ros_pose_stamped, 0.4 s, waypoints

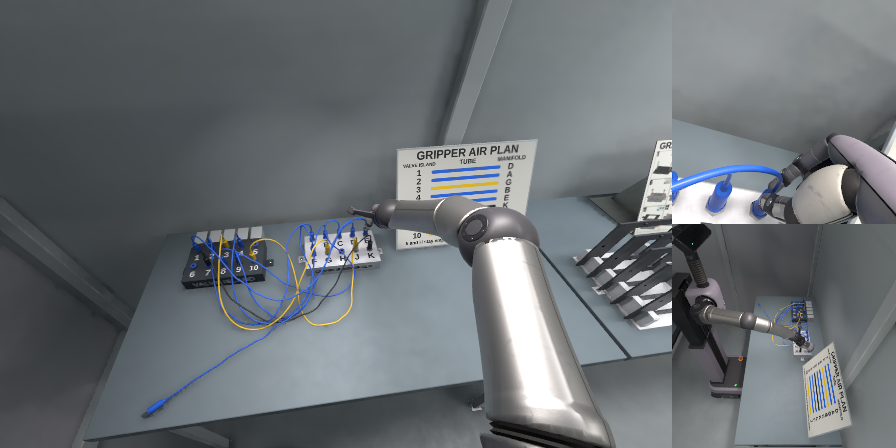R 691 -165 82, 16 31 -94, 90 -44 1, 0, tips 13 30 104, 14 46 105, 6 37 56, -8 35 49. Base. Camera 129 -10 680, 69 -7 -72, -11 -99 0
pose: {position: {x: 0.6909, y: -0.1650, z: 0.0824}, orientation: {x: -0.834, y: -0.523, z: -0.150, w: 0.090}}
gripper: {position: 0.0000}
thumb: {thumb_x: 0.0134, thumb_y: 0.0300, thumb_z: 0.1042}
index: {index_x: 0.0137, index_y: 0.0456, index_z: 0.1050}
middle: {middle_x: 0.0055, middle_y: 0.0372, middle_z: 0.0555}
ring: {ring_x: -0.0081, ring_y: 0.0352, ring_z: 0.0491}
base: {forward: 0.0000, left: 0.0000, turn_left: 0.000}

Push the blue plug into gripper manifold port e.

pose: {position: {x: 0.6868, y: -0.1721, z: 0.1232}, orientation: {x: -0.822, y: -0.540, z: -0.150, w: 0.103}}
gripper: {position: 0.0110}
thumb: {thumb_x: 0.0125, thumb_y: 0.0231, thumb_z: 0.1042}
index: {index_x: 0.0126, index_y: 0.0565, index_z: 0.1049}
middle: {middle_x: 0.0055, middle_y: 0.0362, middle_z: 0.0615}
ring: {ring_x: -0.0081, ring_y: 0.0332, ring_z: 0.0551}
base: {forward: -0.0001, left: 0.0000, turn_left: 0.000}
